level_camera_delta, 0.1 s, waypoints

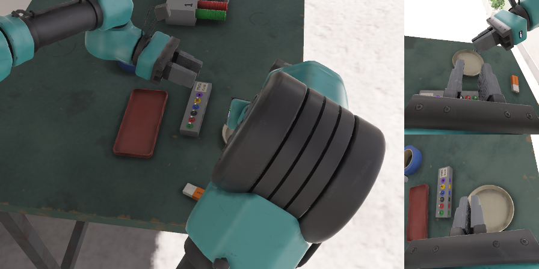R 71 707 618, -8 62 78, 97 24 -8, 4. L -40 663 683, 90 28 -33, -32 -7 -94, 26. Camera 804, -2 78 62, 100 3 0

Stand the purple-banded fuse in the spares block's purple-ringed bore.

R499497501504494502496 L499495498499502496500
